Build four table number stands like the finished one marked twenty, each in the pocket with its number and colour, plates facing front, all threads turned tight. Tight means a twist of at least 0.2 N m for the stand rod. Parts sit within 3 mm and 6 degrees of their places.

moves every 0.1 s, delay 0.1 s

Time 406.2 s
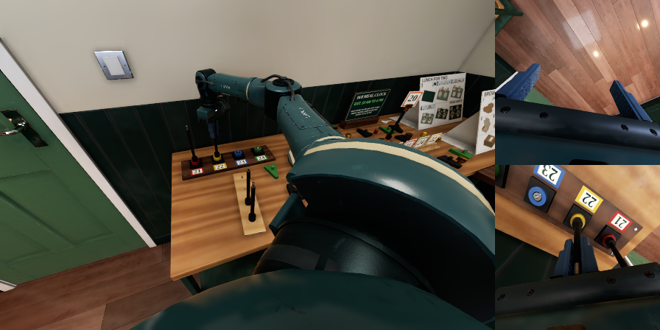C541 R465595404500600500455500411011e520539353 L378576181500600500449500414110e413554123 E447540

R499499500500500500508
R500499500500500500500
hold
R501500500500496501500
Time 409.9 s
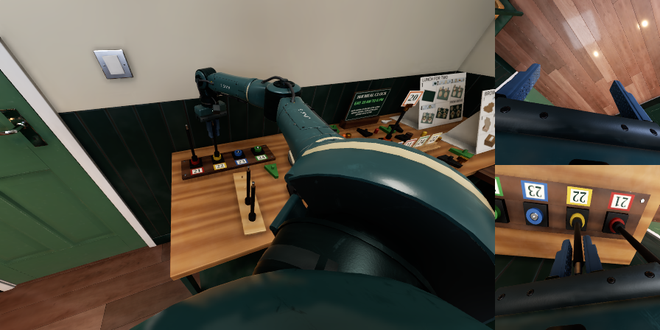C541 R465594404500600500421500439014e520540353 L378576181500600500449500414110e413554123 E447540

hold
R500500500
hold
R500500500500512501500
R500500500500533500500
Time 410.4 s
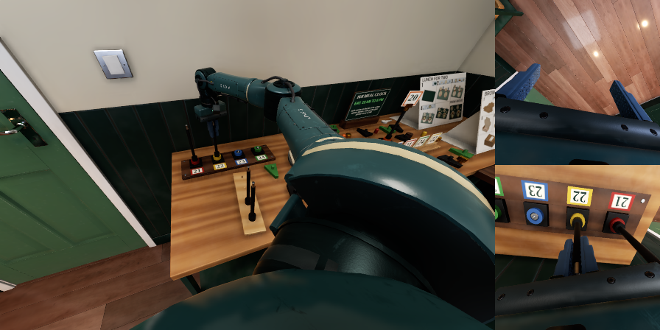C541 R465594404500600500420500441011e520540353 L378576181500600500449500414110e413554123 E447540

R500500500499548500500
R500500500499553500500
R500500500499554501500e502497500
R500500500499553500500
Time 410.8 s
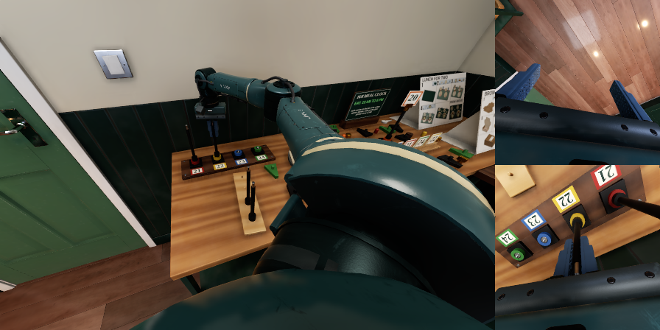C541 R465594404501600500400501507011e520540353 L378576181500600500449500414110e413554123 E447540

R500500500499553500500
R499500500500553500500
R500500500499553501500
R500500500499553501500
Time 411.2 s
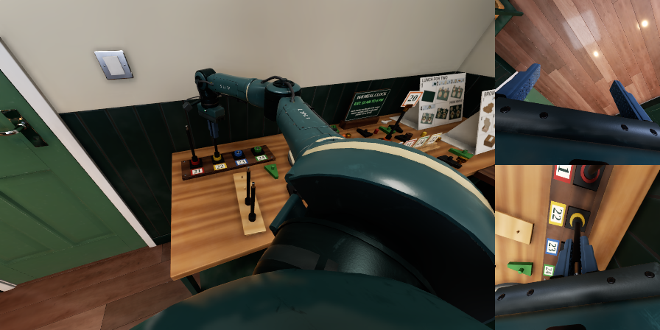C541 R465595404501600500435501576011e520540353 L378576181500600500449500414110e413554123 E447540

R499500500499554500500
R499500500499554500500
R499500500500553500500
R500500500500554501500
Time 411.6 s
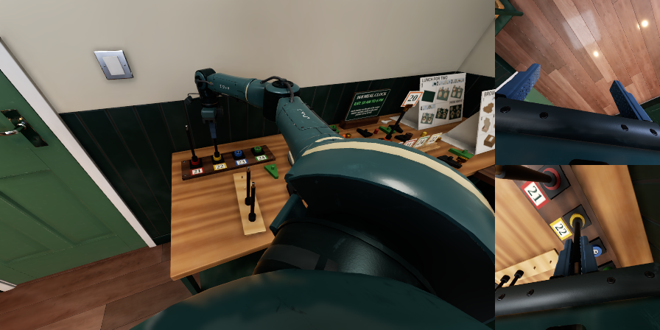C541 R465595404501600499510501600011e519540353 L378576181500600500449500414110e413554123 E447540

R500500500500542500500
R500500500499520500500
R500500500500506500500
hold
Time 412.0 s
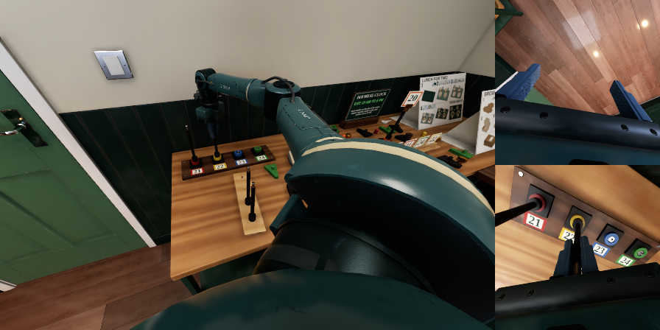C541 R465595404500600500555500584011e520540353 L378576181500600500449500414110e413554123 E447540

hold
R500500500499500500537
hold
hold
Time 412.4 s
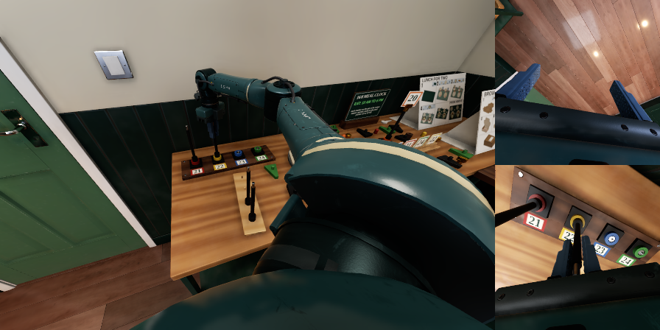C541 R465595404500600500555500584020e520540353 L378576181500600500449500414110e413554123 E447540

hold
hold
hold
hold
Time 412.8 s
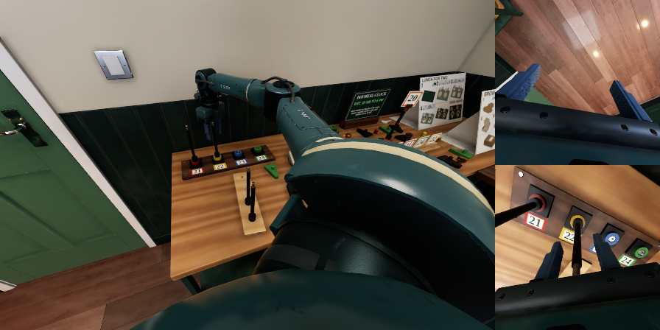C541 R465595404500600499555500584048e520540353 L378576181500600500449500414110e413554123 E447540

hold
R500500500501495500500
R499500500501487501500
R498499500501478503500e505496500
R496500499502470504500
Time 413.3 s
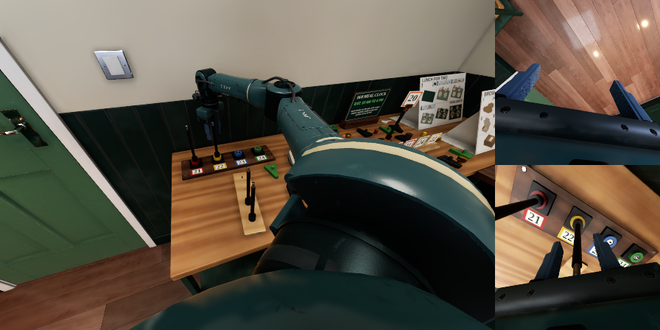C541 R464595404499600500543500590048e520540353 L378576181500600500449500414110e413554123 E447540

R496499499502466505500
R496500498501464505500
R496500499500466507500
R497501499499470510500
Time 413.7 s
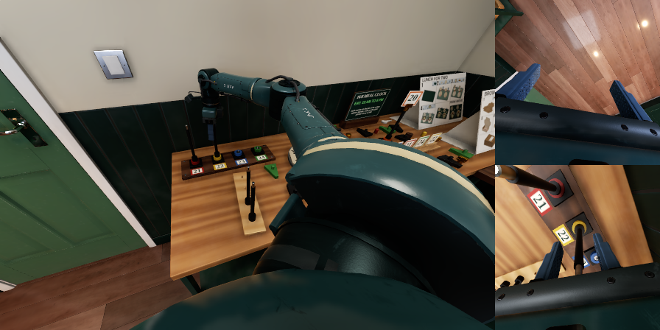C541 R463594404491600499493500600048e523540354 L378576181500600500449500414110e413554123 E447540

R498501499496478517500
R499502499492490526500
R500506500489497533500
R501513501488500535500
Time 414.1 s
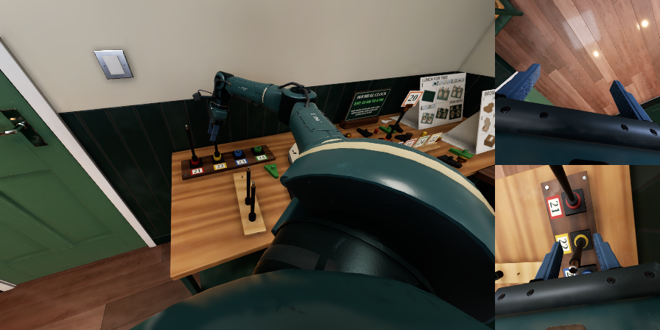C541 R462595403462592487467500594048e530544354 L378576181500600500449500414110e413554123 E447540

R502519502488500532500
R502522502490500528500
R501525501493501520500
R500531500497501510500
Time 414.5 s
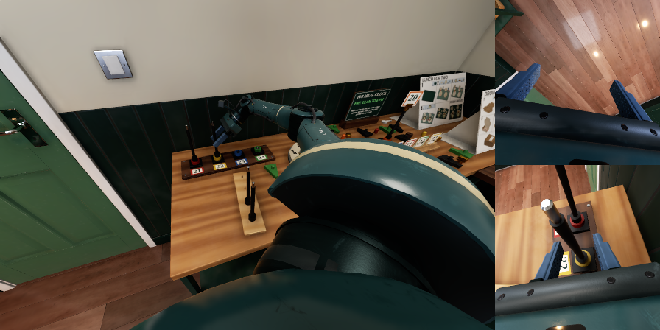C541 R463604404427563474467500594048e538555352 L378576181500600500449500414110e413554123 E447540

R499532499
R500528500
R500519500
hold
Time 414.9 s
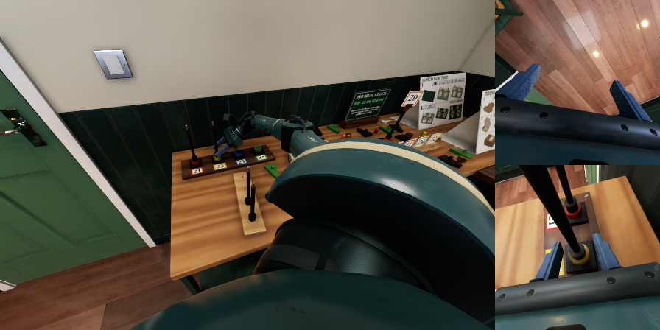C541 R463617403423559474468500595048e533563351 L378576181500600500449500414110e413554123 E447540

hold
hold
R500500499500500500461
R499501498
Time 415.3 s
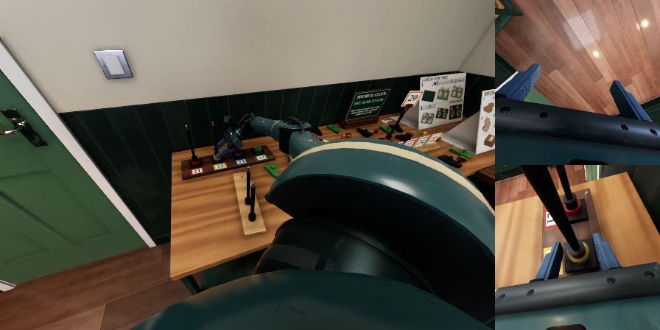C541 R462618403423559474468500595047e532564351 L378576181500600500449500414110e413554123 E447540

R499501498
hold
hold
R500500501500503499500
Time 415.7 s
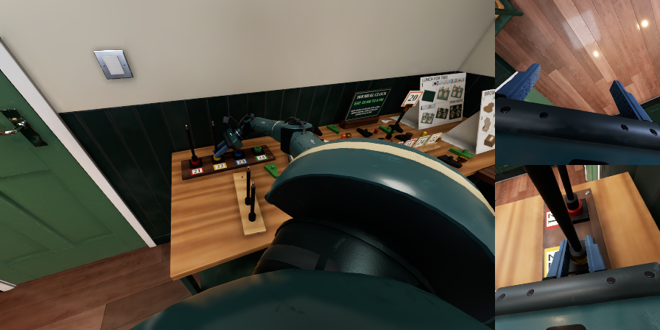C541 R462618403423559474468500595024e533564351 L378576181500600500449500414110e413554123 E447540

R500500501500506499500
R500500501500507500500
R500500501500508500500
R500500502500508500500
